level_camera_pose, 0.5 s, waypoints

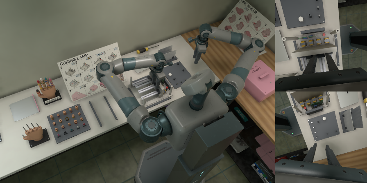R 457 1276 1165, 0 100 0, -4 0 100, 40. L 178 1373 1006, 0 100 0, 47 0 -88, 37. Base. Camera 1464, 3 82 57, 100 -4 0
R614819541500600500496500600040 L544843502500600500547500412037 B500500500

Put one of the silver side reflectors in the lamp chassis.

R596826556500600501474499596038 L536832498500600500552500415060
